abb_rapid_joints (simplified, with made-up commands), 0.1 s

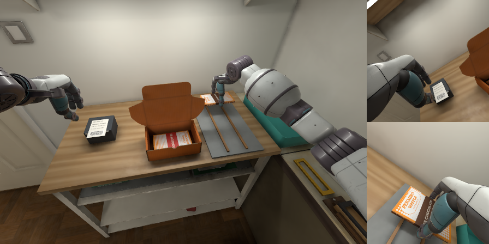R joints 83 40 -43 75 45 -67 20, 940 -346 93, 1 0 -100, 100 3 1, 61, tips 22 1 155, 21 110 156, 9 56 78. L joints 81 60 -42 130 41 -84 55, 695 247 278, 25 -1 -97, -97 0 -25, 28, tips 21 -34 153, 30 -82 155, 6 -82 155. Torso joints 418. Base. Head -11 42. Camera 226 -15 597, 73 -14 -67, -19 -98 0
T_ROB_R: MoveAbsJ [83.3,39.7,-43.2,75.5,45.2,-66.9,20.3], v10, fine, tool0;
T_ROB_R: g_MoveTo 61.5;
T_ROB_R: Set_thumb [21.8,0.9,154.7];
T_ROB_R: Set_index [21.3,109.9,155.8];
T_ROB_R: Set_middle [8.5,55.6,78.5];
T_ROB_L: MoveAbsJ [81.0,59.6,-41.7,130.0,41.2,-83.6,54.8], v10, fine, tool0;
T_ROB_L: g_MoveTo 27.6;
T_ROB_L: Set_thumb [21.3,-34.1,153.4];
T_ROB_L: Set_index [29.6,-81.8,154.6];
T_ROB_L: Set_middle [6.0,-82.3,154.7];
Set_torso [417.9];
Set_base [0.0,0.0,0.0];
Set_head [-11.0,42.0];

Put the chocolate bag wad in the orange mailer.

T_ROB_R: MoveAbsJ [79.5,45.5,-42.4,86.4,46.4,-69.6,25.1], v500, fine, tool0;
T_ROB_R: g_MoveTo 46.5;
T_ROB_R: Set_thumb [22.2,9.9,155.6];
T_ROB_R: Set_index [21.9,99.9,156.3];
T_ROB_R: Set_middle [8.5,55.6,78.4];
T_ROB_L: MoveAbsJ [81.0,59.6,-41.6,130.0,41.2,-83.7,54.8], v10, fine, tool0;
T_ROB_L: g_MoveTo 27.8;
T_ROB_L: Set_thumb [21.5,-33.8,153.4];
T_ROB_L: Set_index [29.6,-82.2,154.9];
T_ROB_L: Set_middle [6.0,-82.2,155.0];
Set_head [-11.1,42.0];
